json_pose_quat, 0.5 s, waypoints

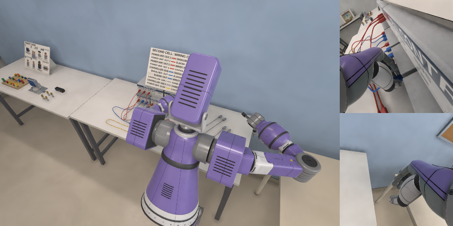R 466 -307 193, 7 6 -100, 78 -62 2, 25, tips 15 27 124, 24 67 125, 7 66 125, -10 41 66. L 578 341 40, 13 0 -99, 1 -100 0, 9, tips 14 -34 124, 22 -58 125, 5 -59 125, -10 -43 56. Base. Camera -441 -194 1113, 64 34 -69, 44 -90 -3
{"right": {"position": [0.466, -0.307, 0.193], "rotation": [0.011, -0.899, -0.435, -0.046], "gripper": 0.025, "thumb": [0.015, 0.027, 0.124], "index": [0.024, 0.067, 0.125], "middle": [0.007, 0.066, 0.125], "ring": [-0.010, 0.041, 0.066]}, "left": {"position": [0.578, 0.341, 0.040], "rotation": [0.001, -0.998, -0.005, -0.065], "gripper": 0.009, "thumb": [0.014, -0.034, 0.124], "index": [0.022, -0.058, 0.125], "middle": [0.005, -0.059, 0.125], "ring": [-0.010, -0.043, 0.056]}, "base": [0.000, 0.000, 0.000]}

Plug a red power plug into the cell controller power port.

{"right": {"position": [0.467, -0.307, 0.192], "gripper": 0.026, "thumb": [0.015, 0.026, 0.124], "index": [0.024, 0.066, 0.125]}, "left": {"position": [0.587, 0.336, 0.041], "rotation": [0.000, -0.998, -0.005, -0.068], "gripper": 0.000, "thumb": [0.019, -0.066, 0.109], "index": [0.020, -0.043, 0.119], "middle": [0.005, -0.043, 0.117], "ring": [-0.010, -0.042, 0.057]}, "base": [0.000, 0.000, -0.001]}
